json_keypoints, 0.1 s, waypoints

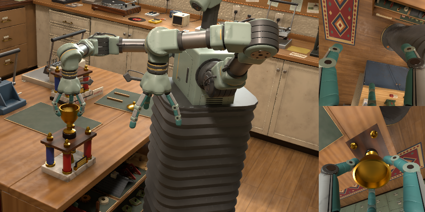R 543 -82 268, 0 0 -100, 21 98 0, 70, tips 0 -43 146, 40 15 146, -38 21 146. L 327 365 455, 0 0 -100, 0 -100 0, 142, tips 0 82 147, 71 -41 147, -71 -41 147. Base. Camera 664 1471 1019, -28 -87 -41, -96 26 9
{"right": {"points": [543.1, -82.4, 388.2, 533.4, -125.8, 268.0, 551.9, -37.9, 268.3], "thumb": [0.0, -42.7, 146.0], "index": [39.8, 15.2, 145.7], "middle": [-37.6, 21.5, 146.3]}, "left": {"points": [327.1, 364.8, 574.9, 326.8, 283.5, 455.0, 326.8, 445.6, 454.8], "thumb": [0.0, 82.0, 146.6], "index": [71.1, -41.0, 146.5], "middle": [-71.1, -41.0, 146.5]}, "base": [0.0, 0.0, 0.000]}

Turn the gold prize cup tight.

{"right": {"points": [543.4, -81.2, 395.9, 532.8, -127.4, 276.0, 553.5, -34.9, 275.9], "thumb": [0.0, -46.0, 146.3], "index": [42.2, 16.8, 146.0], "middle": [-40.6, 22.9, 146.6]}, "left": {"points": [327.0, 365.1, 574.8, 326.9, 283.9, 454.8, 326.9, 446.0, 454.7]}, "base": [-0.3, 0.2, 0.000]}
